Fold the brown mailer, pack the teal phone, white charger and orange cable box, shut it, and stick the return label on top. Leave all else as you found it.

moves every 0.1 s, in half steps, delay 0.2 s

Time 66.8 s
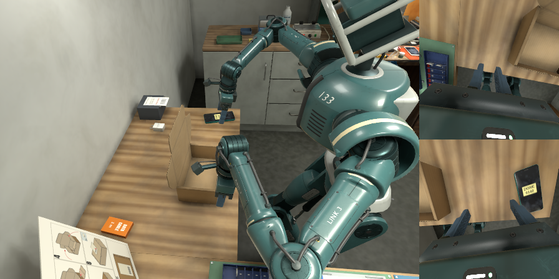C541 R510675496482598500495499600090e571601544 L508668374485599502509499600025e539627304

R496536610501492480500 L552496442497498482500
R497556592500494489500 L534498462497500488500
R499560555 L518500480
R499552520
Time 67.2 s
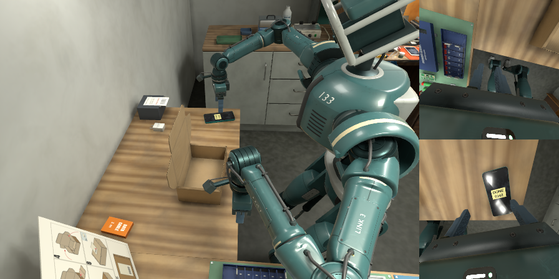C541 R509681521499600499487501599090e577604546 L520666360498600500507500600025e552622293

R498530501503500501500
L500502500499498498500
hold
hold
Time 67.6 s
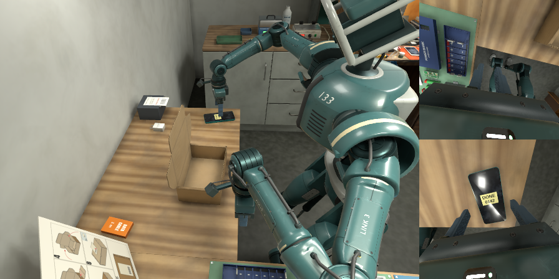C541 R508690526500600499486501599090e575607546 L521666358500600500507500600025e554622291

R499520503e492498497
R500538504
R499546503
R501544502
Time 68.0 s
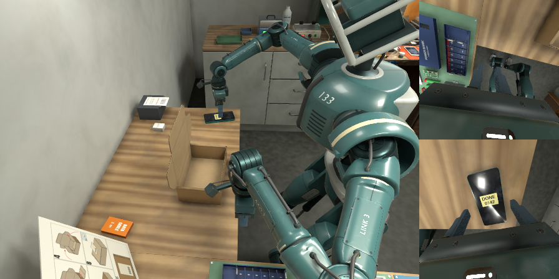C541 R508692526500600500486500599090e575606546 L522667358500600500506500600025e554622292

R500536500
R500524500
R500512500
hold
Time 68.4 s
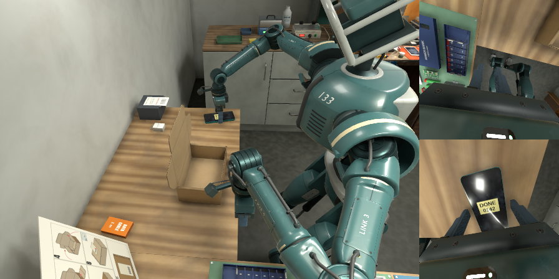C541 R508701526500600500486500599090e572609545 L522667358500600500506500600025e554622292

R500500500500500500473
hold
hold
hold
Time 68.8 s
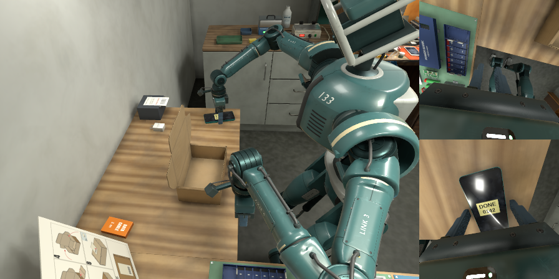C541 R508702526500600500486500599083e571609545 L522667358500600500506500600025e554622292

hold
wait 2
R500494500
R500484500
R500466500
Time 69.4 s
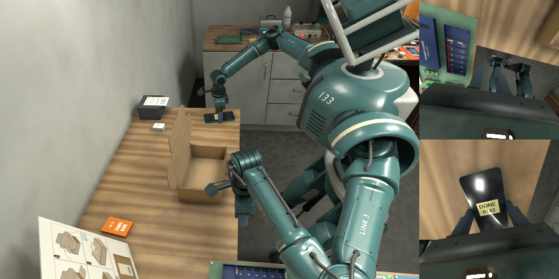C541 R508702526500600500486500599072e571609545 L522667358500600500506500600025e554622292

R500458500 L500500500
R500468500
hold
hold
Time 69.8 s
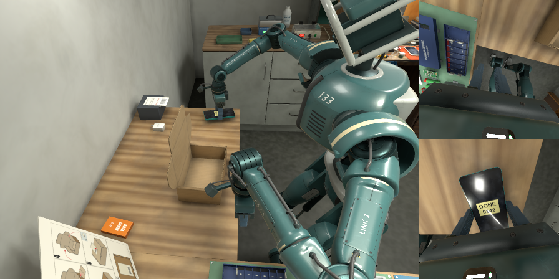C541 R508696526500600500486500599072e574608545 L522667358500600500506500600025e554622292

hold
R500474500
R501446497e510482502
R502418484500496500500
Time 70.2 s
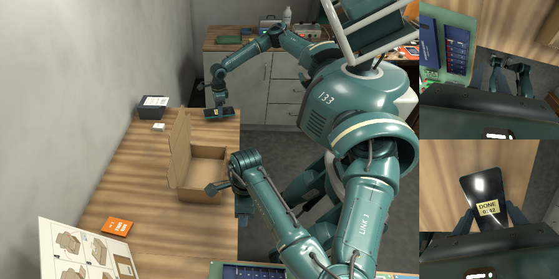C541 R508694526500600500486500599072e574607546 L521667358500600500506500600025e554622292

R503410464500490500500
R503434429500476500500
R504466399502460499500
R504486384502454499500e450478479
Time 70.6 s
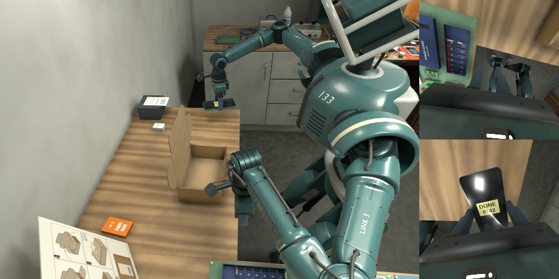C541 R509677521499600500481500598072e577603546 L522667358500600500506500600025e554622292

R504492379499454498500
R504494384499454498500
R505496381500452500500
R503496382498454501500e429484454
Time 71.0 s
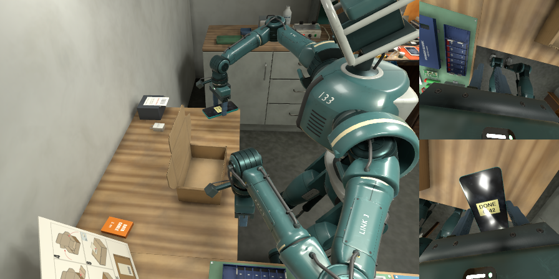C541 R510674496500600500449500586072e564599540 L521667358500600500506500600025e554622292

R500496383498454501500e424484442
R491496383500454500500e420488431
R481496385500454500500e419494419
R468494386500454500500e426494416
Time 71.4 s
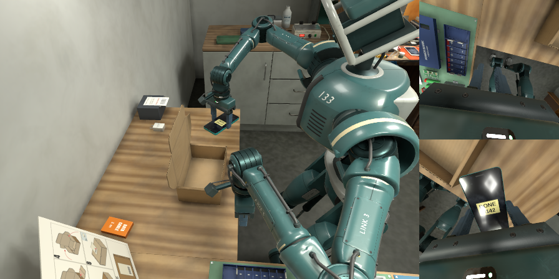C541 R510673470500600500422500563072e548596528 L521667358500600500506500600025e554622292

R459494389500454500500e432500409
R456494393500454500500e440506406
R456500393498456501500e447512403
R461526406498470501500e458522409
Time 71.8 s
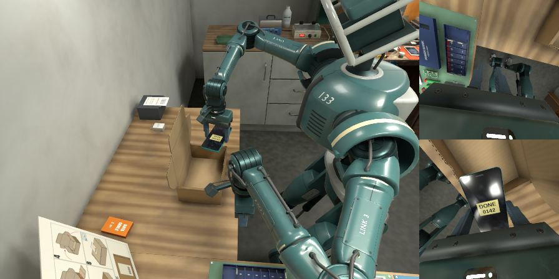C541 R503672445500600501405500532072e532596508 L521667358500600499506501600025e554622292

R466556423499484503500
R478588457
R489604485
R496588502
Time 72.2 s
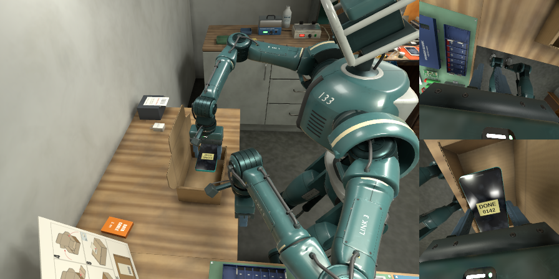C541 R496678428500600500401500514072e526601493 L521667358500600500506500600025e554622292

R497560503500500500500e498530490
R499538503
R501528502
R499520503
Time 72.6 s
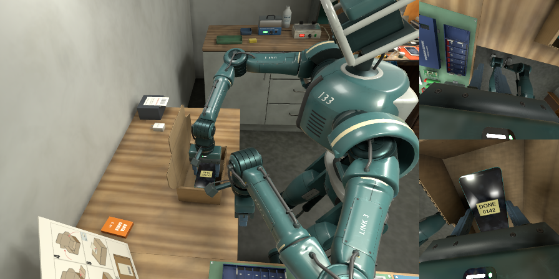C541 R495697425500600500401500513072e524612488 L521667358500600500506500600025e554622292

R499514503
hold
hold
hold
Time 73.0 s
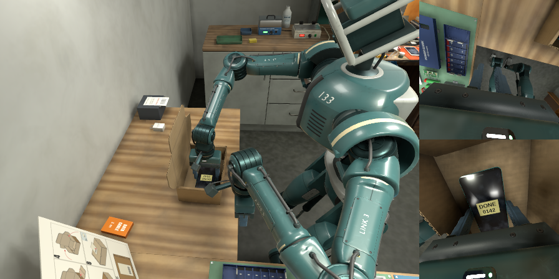C541 R495701425500600500401500513072e524614487 L522667358500600500506500600025e554622292

R500500500500500500500
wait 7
R500500500500500500516
hold
hold
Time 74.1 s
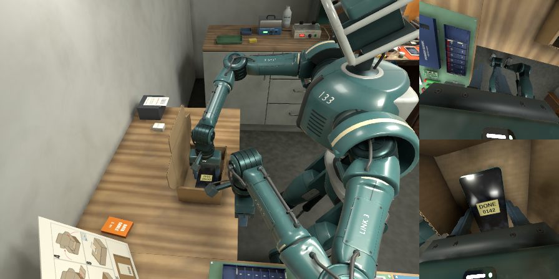C541 R495701425501600500401501513072e524614487 L521667358500600500506500600025e554622292

hold
R500494500
R501474502501502502500
R501448502
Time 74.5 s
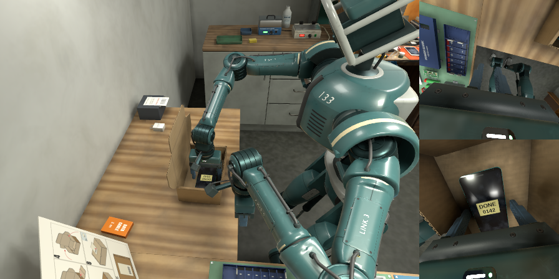C541 R495700425501600500401501513088e524614488 L521667358500600500506500600025e554622292

R503414501
R502392506498502501500e508436525
R503398533495516504500
R503420564493530509500
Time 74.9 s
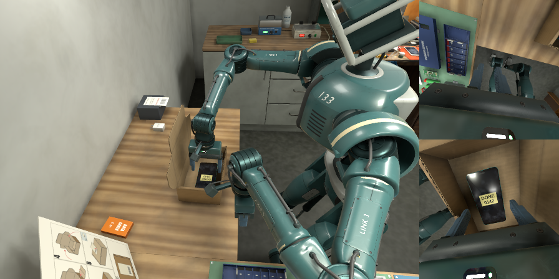C541 R495687426499600500401499514088e525608490 L521667358500600500506500600025e554622292

R501454597490542513500
R502486616487548516469e563484617
R502502620487548516500
R501502618487548516500
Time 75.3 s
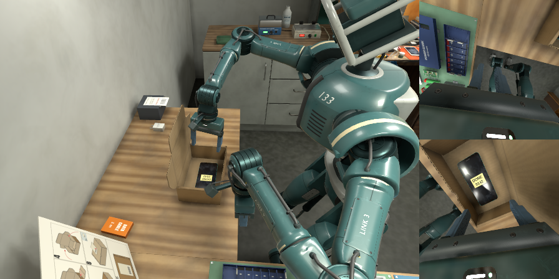C541 R495672445488599494410492542083e535597513 L521667358500600500506500600025e554622292

R502502620487548516500
R502502625487550516500e593514583
R498502622489548515500e591516569
R484502615489548515500e580520553
